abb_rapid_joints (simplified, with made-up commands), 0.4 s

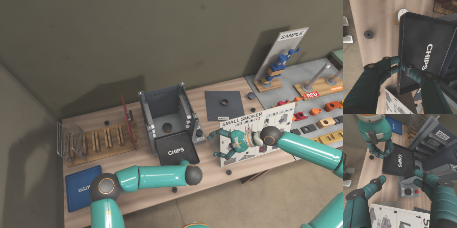R joints 72 95 -64 119 126 -37 12, 455 -208 286, 32 68 -67, 89 4 46, 60, tips 0 -39 146, 12 38 146, -12 38 147. L joints 105 24 -92 103 -112 76 106, 433 -62 154, 38 -1 -93, 93 0 38, 0, tips 0 8 145, 12 -7 146, -12 -7 146. Torso joints 472. Base. Camera 197 70 1109, 48 -15 -86, -29 -96 1
T_ROB_R: MoveAbsJ [72.0,95.2,-64.2,118.9,125.6,-37.2,12.2], v10, fine, tool0;
T_ROB_R: g_MoveTo 59.6;
T_ROB_R: Set_thumb [0.0,-38.9,145.7];
T_ROB_R: Set_index [11.5,37.7,146.4];
T_ROB_R: Set_middle [-11.5,37.9,146.7];
T_ROB_L: MoveAbsJ [104.6,24.5,-91.8,103.1,-111.6,75.6,105.8], v10, fine, tool0;
T_ROB_L: g_MoveTo 0.0;
T_ROB_L: Set_thumb [0.0,7.6,145.1];
T_ROB_L: Set_index [11.5,-7.3,145.9];
T_ROB_L: Set_middle [-11.5,-7.3,145.7];
Set_torso [472.1];
Set_base [0.0,0.0,0.0];

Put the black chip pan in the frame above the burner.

T_ROB_R: MoveAbsJ [71.8,95.1,-64.3,118.8,125.5,-37.1,12.1], v10, fine, tool0;
T_ROB_R: g_MoveTo 59.8;
T_ROB_R: Set_thumb [0.0,-39.2,145.7];
T_ROB_R: Set_index [11.5,38.1,146.5];
T_ROB_R: Set_middle [-11.5,37.7,146.8];
T_ROB_L: MoveAbsJ [104.6,24.3,-92.4,98.2,-110.9,73.5,101.5], v80, fine, tool0;
T_ROB_L: Set_thumb [0.0,-24.3,121.7];
T_ROB_L: Set_index [11.5,15.8,133.8];
T_ROB_L: Set_middle [-11.5,15.3,133.7];
Set_base [0.1,0.0,0.0];
